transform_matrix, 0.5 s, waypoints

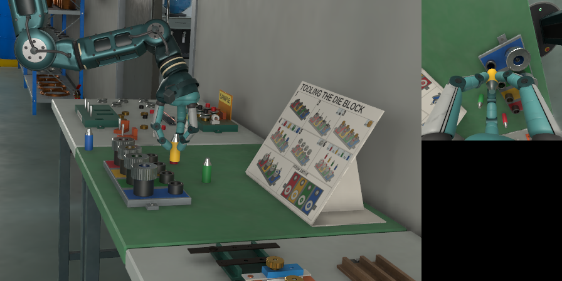R 430 -136 935, 0 -1 -100, -54 84 -1, 17, tips 0 -14 152, 14 8 152, -18 10 151. Base. Camera 25 -1561 1296, 31 92 -23, 95 -31 6
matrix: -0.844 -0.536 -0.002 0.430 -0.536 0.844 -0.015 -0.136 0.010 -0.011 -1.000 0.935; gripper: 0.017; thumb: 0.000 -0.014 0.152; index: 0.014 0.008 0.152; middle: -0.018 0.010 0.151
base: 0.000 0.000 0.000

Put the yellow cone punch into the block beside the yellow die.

matrix: -0.605 -0.796 0.001 0.437 -0.796 0.605 -0.003 -0.035 0.002 -0.002 -1.000 0.940; gripper: 0.003; thumb: 0.000 -0.003 0.146; index: -0.001 -0.002 0.143; middle: -0.006 0.003 0.145
